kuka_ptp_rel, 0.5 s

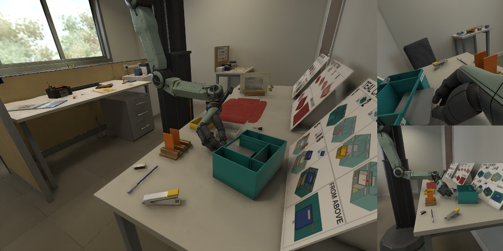R joints -85 9 79 -58 -69 143, 319 543 823, 36 68 -64, 88 -47 0, 4, tips 19 45 149, 31 68 150, 8 68 150, -13 48 80. Torso joints 687. Base. Camera 820 757 1154, -75 -52 -41, -55 84 -7

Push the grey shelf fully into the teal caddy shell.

PTP_REL {A1 0.42, A2 4.38, A3 -5.90, A4 -0.49, A5 1.20, A6 1.20}
GRIP(3.7)
